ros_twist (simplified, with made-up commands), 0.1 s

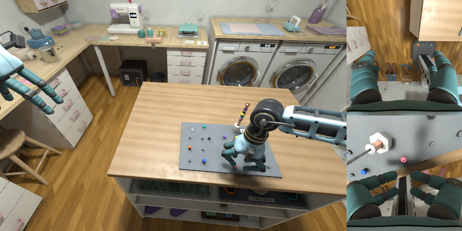R 395 -197 65, -14 5 -99, -35 -94 0, 22, tips 19 -19 109, 19 19 109, -19 19 109, -19 -19 109. L 375 381 323, 0 0 -100, 0 -100 0, 112, tips 19 66 131, 19 -66 131, -19 -66 131, -19 66 131. Base. Camera 133 8 561, 69 6 -72, 9 -100 0

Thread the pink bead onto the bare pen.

right_twist: {linear: {x: 0.001, y: -0.001, z: -0.079}, angular: {x: 0.00, y: -0.01, z: 0.03}}
right_gripper: {position: 0.022}
right_thumb: {thumb_x: 0.000, thumb_y: 0.000, thumb_z: 0.000}
right_index: {index_x: 0.000, index_y: 0.000, index_z: 0.000}
right_middle: {middle_x: 0.000, middle_y: 0.000, middle_z: 0.000}
right_ring: {ring_x: 0.000, ring_y: 0.000, ring_z: 0.000}
left_twist: {linear: {x: 0.000, y: 0.000, z: 0.000}, angular: {x: 0.00, y: 0.00, z: 0.00}}
left_gripper: {position: 0.112}
left_thumb: {thumb_x: 0.000, thumb_y: 0.000, thumb_z: 0.000}
left_index: {index_x: 0.000, index_y: 0.000, index_z: 0.000}
left_middle: {middle_x: 0.000, middle_y: 0.000, middle_z: 0.000}
left_ring: {ring_x: 0.000, ring_y: 0.000, ring_z: 0.000}
cmd_vel: {linear: {x: 0.000, y: 0.000}, angular: {z: 0.00}}
